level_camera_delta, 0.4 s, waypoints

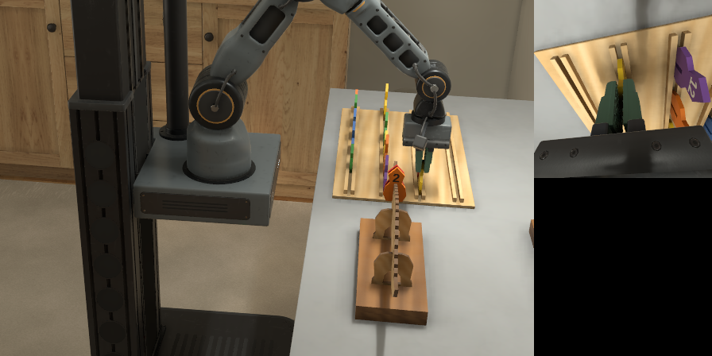R 348 812 1657, 0 100 1, -99 0 12, 6. Base. Camera 888, 1 46 89, 100 -2 0

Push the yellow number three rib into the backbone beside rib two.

R492383489500491500494
